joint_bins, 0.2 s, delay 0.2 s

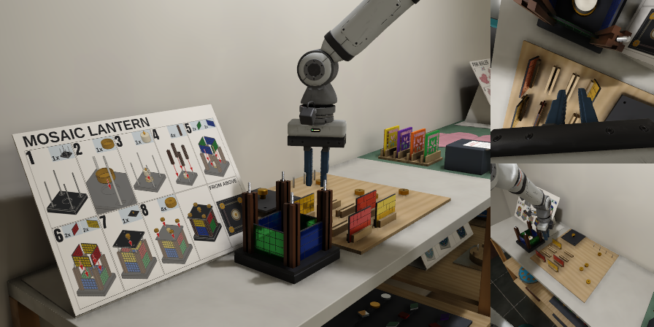R joints -16 35 98 0 47 86, 599 150 118, 0 0 -100, 94 34 0, 18. Torso joints 544. Camera 119 1107 423, 55 -80 -24, -83 -56 -2

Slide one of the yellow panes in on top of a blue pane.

132 136 119 127 128 153 41 128
